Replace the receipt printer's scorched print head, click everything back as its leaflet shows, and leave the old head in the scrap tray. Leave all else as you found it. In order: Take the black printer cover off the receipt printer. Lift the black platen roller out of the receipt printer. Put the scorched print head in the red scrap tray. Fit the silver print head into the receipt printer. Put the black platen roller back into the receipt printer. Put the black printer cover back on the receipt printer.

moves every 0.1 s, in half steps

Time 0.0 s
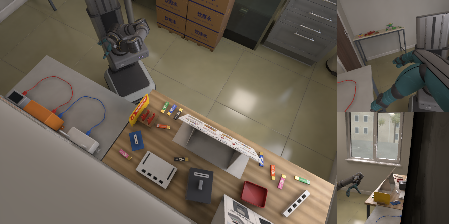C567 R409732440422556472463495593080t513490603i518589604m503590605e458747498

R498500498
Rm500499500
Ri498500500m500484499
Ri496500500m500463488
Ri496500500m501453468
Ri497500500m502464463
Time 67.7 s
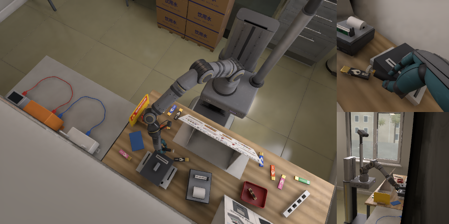C567 R497771311545589494478504403003t513528604i513551605m505537553e537696383

R549462399508496498500
R583466407506496500500
R611470417504498500500
R625470421504498500500e564458469
R631470423e568460469
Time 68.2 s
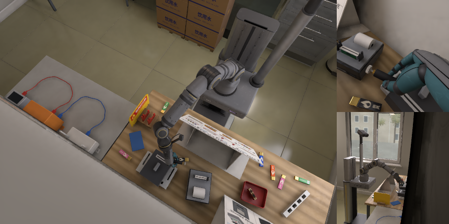C567 R514765294546589498480508402004t513528604i513551605m505538553e544695375

R633470423504498498500
R631472427504498498500
R623478431504498498500
R605498443
R582518455502498500500
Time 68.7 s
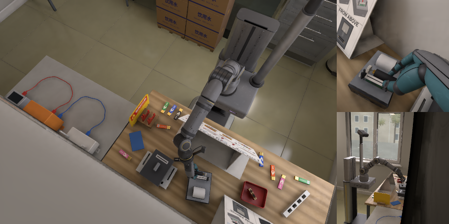C567 R538762281547588501481511402004t513528604i513552605m505538553e556690370

R552538471
R528548484
R512540492
hold
hold
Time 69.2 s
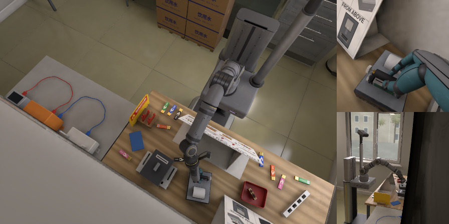C567 R543768278546589502482512402004t513528604i513552605m505538553e557692366

hold
hold
hold
R500504502500502502500
R500510504502504502500
R502514504
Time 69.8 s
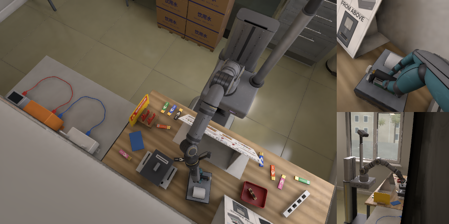C567 R543769278546589502481512402004t513528604i513552605m505538553e557692366

R500514502
R496512502500502502500
R494508502
R494506502
R496506502
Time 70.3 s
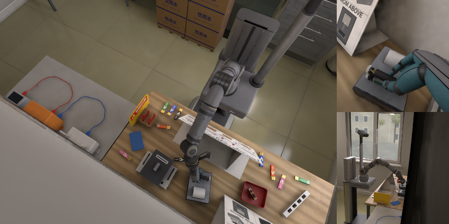C567 R542772279545589501480512403004t513528604i513551605m505538553e557693366

R498508500
R500510500
hold
hold
hold
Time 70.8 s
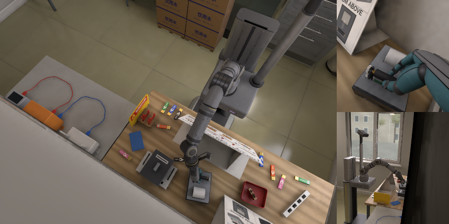C567 R542773279545589501479512403004t513528604i513552605m505538553e556693366

hold
Rt500507498i501492498
Rt500502499i500497499
Rt500499500i500501500
Rt500499500i500501500
R500498502t500499500i500501500
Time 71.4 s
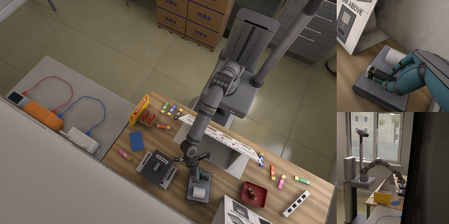C567 R542773279545589501479512403006t513527604i513553605m505538553e556693366

R500494500496500500500
R502490500494500500500t500504499i500496499m500499509
R500490500t502518494i503482494m500499507
R500492502496500502500t503529487i505472486m500500503
Rt504531484i506470483m500500498
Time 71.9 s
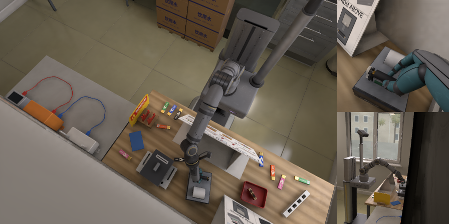C567 R543772279545589499479509403002t513529603i514551605m505537559e556692367

R500498500i506470483
R500502500m500500497
R500506500t504530484
R500510500t503524489i505476488m500500497
R500514500t502517493i503483493
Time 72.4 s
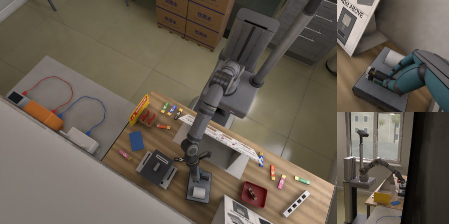C567 R543772279544590499479509403001t513530603i513550604m505537555e556692367

R500516500t502515495i503485495m500500498
R500518500t502519492i504482492m500501498
Rt502523490i504478490
Rt502526488i501475488
Rt501530485i498474486
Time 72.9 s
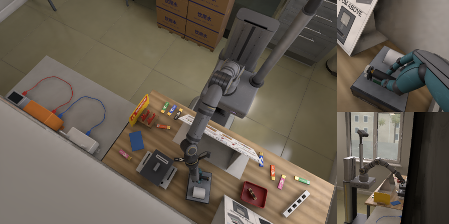C567 R542773278544590498479508403003t516528604i519550604m506538552e556693367

R502514502t503533482i503471483
hold
Rt504532483
Rt504534480i506469481
R500518502t505536478i507467479
R500520502
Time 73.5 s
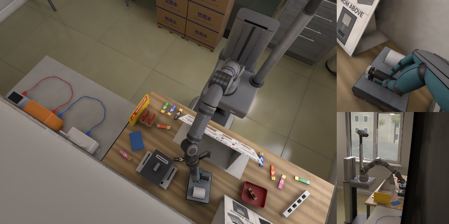C567 R543773278544590498479508402002t514529604i514550604m506538552e556693367

R500524502
R500526502i507466478
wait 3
R500512500
R500502500t503528486i505473485
R500500500t500510497i501490497
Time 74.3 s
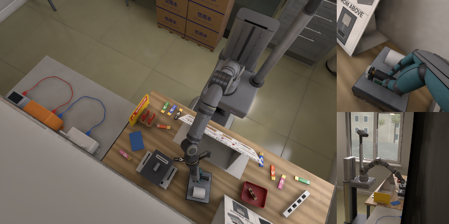C567 R543773278544590498479508402002t514529604i514550604m506538552e556693367

Rt500499500i500501500
Ri500501500
Rt501499500i500502500
Rt500499500i500502500
Rt500499500
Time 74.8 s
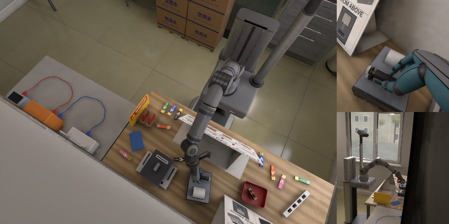C567 R543773278544590499479509403006t514527604i514553605m506538552e556693367

hold
R498496502t501497499i501502500
R498472500i501500500
R494448502500500498500t500495500i500501500m500500502
R480434504498502498500t499490501i499508500m500499505
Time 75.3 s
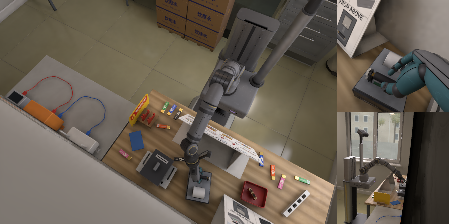C567 R543770279544590499479509403010t514523603i514555605m506538553e557692367

R460436510498506496500t499486501i499514500m500498506
R426456521496514496500t499484501i499517501m500499506
R394476529494520494500i499512500m500500505
R368492535492524492500m500501504
R352500540492526492500
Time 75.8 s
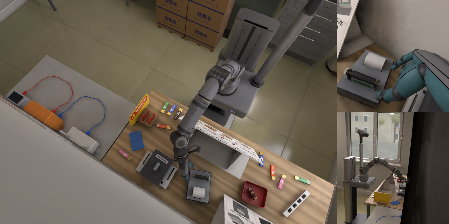C567 R526762282547588491470506405037t513505605i513573605m506536562e553690371

R344502542492528492500i500501500
R342502544490530492500
R342502544490530492500
R344502544490530492500
R356504542490526492500
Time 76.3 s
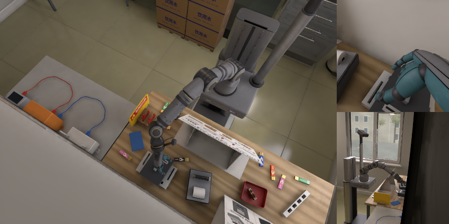C567 R500762289549585478455504411038t513505605i513574605m506537562e541699374

R376506535492524494500
R408514527494518496500
R440522519496512498500
R468522510
hold
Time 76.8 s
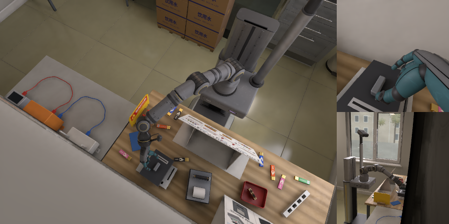C567 R482765294548582470445502417038t513505605i513574605m506537562e534709376

hold
hold
hold
R510508494498500500500t500502500i500498500
R520518488t500506500i500493500
R526530484498498502500t500501500i500498500
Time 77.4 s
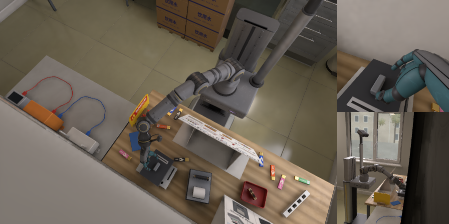C567 R483767293548582469444501417035t513506605i513572605m506537562e534710376

R526538484498498502500t500507500i500492500
R518542490t500499500i500502500
R512540494498498500500
R506528496
hold
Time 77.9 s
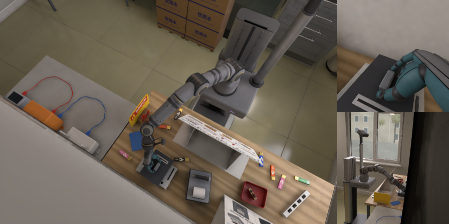C567 R486774291548582468445500416033t513508605i513571605m506537562e534711375

hold
Rt500502500i500497500
Rt500508500i500491500
Rt500512500i500488500
Ri500495500
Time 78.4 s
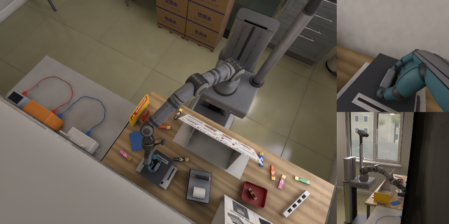C567 R486775291548582468446500416029t514510605i513566605m506537562e534711375

Rt499503499i500496499
Rt500512498i502485497m500500498
Rt501522495i503475494m500500497
Rt501526493i503473492
Rt500518497i502482496m500500497
Rt500520496i502480495
Rt501523495i503477494m500500497
Rt501526493i503475492
Rm500500497
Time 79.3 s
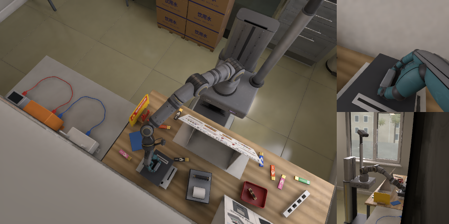C567 R486775291548582468446500416024t514513604i512563605m506537556e534711375

hold
Rt501525494m500500498
R500496502
R500474500m500501498
R504446500t501522495i503478494
R518422492500496500500t500514498i502486498
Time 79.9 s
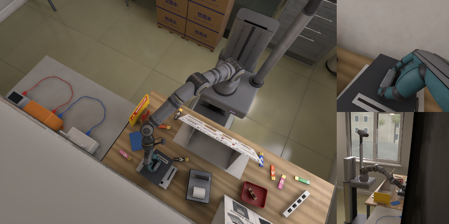C567 R486771291548582468446500416025t513513604i512563605m506538553e534710375

R538412484500492500500t500510499i502490499
R570422469500486500500t500513498i503487498e540446488
R600438457500480500500t501516497i503483496
R623452447500474500500t501520496i502481495
R635460442500472500500t502522495i502478494
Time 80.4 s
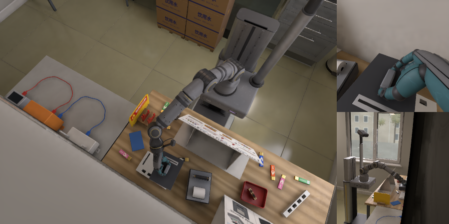C567 R502758284551582474455499411025t513512604i513563605m506538553e541700374

R639464440502470500500t502525494i503476493
R643468438502470500500t503526494i504475493
R643472438502470500500
R639476440500470498500i502475492
R621486449500474498500
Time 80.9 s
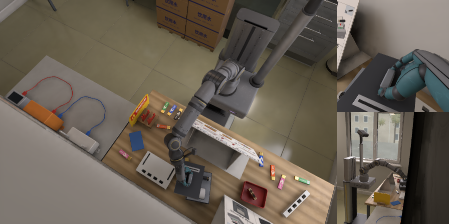C567 R529753273555582485473500404025t513512604i513563605m506538553e550695369

R600502459500478498500
R568530471500484500500
R540554484
R520566492
R508564498
